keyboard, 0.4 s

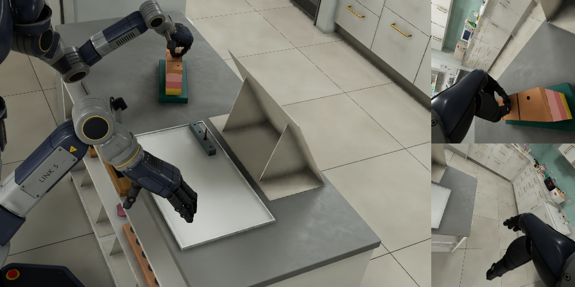R -35 790 779, 0 100 0, 100 0 0, 96, tips 15 -12 123, 21 106 124, 4 106 125, -13 107 122, -28 104 102. L -33 1007 1728, -11 94 33, -89 6 -45, 4, tips 15 -32 124, 17 -57 125, 6 -45 63, -10 -43 56, -22 -41 51. Base. Camera 1151, 6 63 78, 100 -9 0

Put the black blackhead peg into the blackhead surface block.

L> r2 z2 thumb -1 9 2 index -1 -11 3
